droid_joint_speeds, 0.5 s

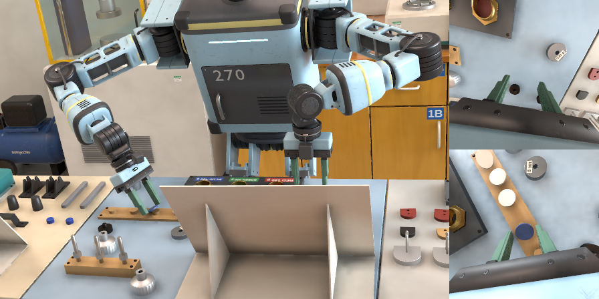R joints 89 60 -93 110 -97 48 -24, 452 -213 29, 13 44 -89, 95 -31 -1, 47. L joints 108 50 -97 113 -96 81 -117, 447 229 111, 0 -1 -100, 0 100 -1, 58. Torso joints 448. Base. Camera 1873 500 862, -87 -29 -41, -27 96 -12

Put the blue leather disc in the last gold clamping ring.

[0.00, 0.00, 0.00, -0.01, 0.00, 0.00, 0.00, 0.70, 0.00, 0.00, 0.00, 0.00, 0.00, 0.00, 0.00, 0.47, 0.000, 0.000, 0.000, 0.000]
